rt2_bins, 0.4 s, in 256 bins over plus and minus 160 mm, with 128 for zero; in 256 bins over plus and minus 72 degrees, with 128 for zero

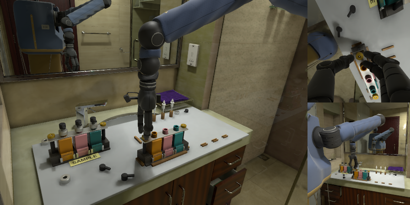R 700 -217 955, 0 0 -100, 84 -54 0, 24, tips 0 -24 177, 15 23 178, -15 22 178. Base. Camera 192 242 1348, 67 -65 -37, -68 -73 6

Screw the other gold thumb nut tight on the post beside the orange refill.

0 128 128 119 128 128 128 232 128 132 128 128 123 128 128 124 128 128 128 128
